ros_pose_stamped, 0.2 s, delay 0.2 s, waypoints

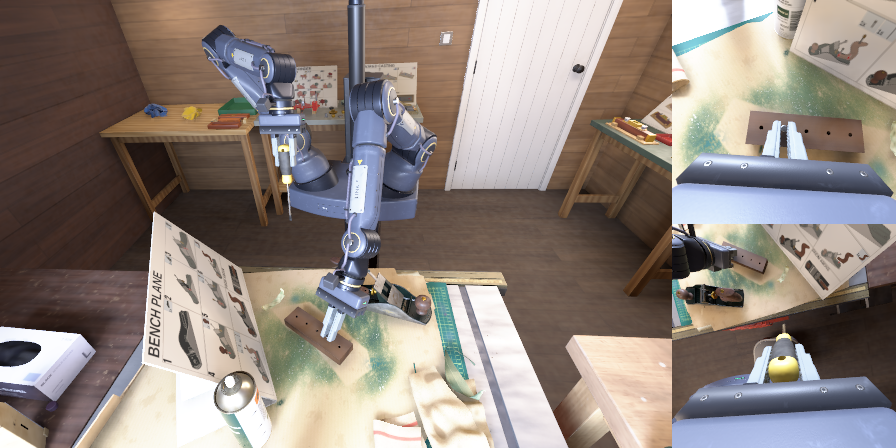R 328 -129 317, 25 4 -97, 4 -100 -3, 32. L 640 58 46, 52 -24 -82, -42 -91 0, 9. Base. Camera 1038 204 670, -77 -22 -59, -24 97 -5
right_pose: {position: {x: 0.3284, y: -0.1286, z: 0.3169}, orientation: {x: -0.992, y: -0.016, z: -0.128, w: 0.018}}
right_gripper: {position: 0.0318}
left_pose: {position: {x: 0.6396, y: 0.0578, z: 0.0462}, orientation: {x: 0.931, y: -0.205, z: 0.294, w: 0.066}}
left_gripper: {position: 0.0089}
base: {forward: 0.0000, left: 0.0000, turn_left: 0.000}

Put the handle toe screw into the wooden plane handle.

right_pose: {position: {x: 0.3282, y: -0.1287, z: 0.3172}, orientation: {x: -0.991, y: -0.011, z: -0.129, w: 0.017}}
right_gripper: {position: 0.0005}
left_pose: {position: {x: 0.6394, y: 0.0571, z: 0.0459}, orientation: {x: 0.933, y: -0.205, z: 0.289, w: 0.066}}
left_gripper: {position: 0.0059}
base: {forward: 0.0002, left: 0.0002, turn_left: 0.001}
